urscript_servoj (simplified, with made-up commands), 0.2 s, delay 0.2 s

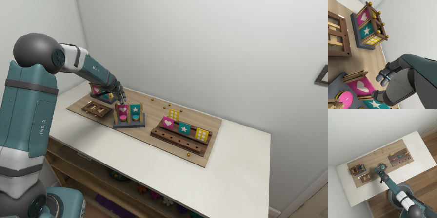R joints 19 33 102 4 -24, 649 -206 133, 4 -27 -96, 100 -1 4, 20, tips 15 29 124, 24 65 125, 6 64 126. Torso joints 604. Base. Camera -180 -291 724, 78 -14 -62, -14 -99 4
servoj([0.3368, 0.5697, 1.7740, 0.0627, -0.4186])
rq_move(201)
set_thumb([0.015, 0.029, 0.124])
set_index([0.024, 0.065, 0.125])
set_middle([0.006, 0.064, 0.126])
set_torso([0.604])
set_base([0.000, 0.000, 0.0000])

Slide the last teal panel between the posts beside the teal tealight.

servoj([0.4720, 0.5144, 1.7865, 0.1165, -0.4121])
rq_move(200)
set_base([0.000, 0.000, 0.0002])
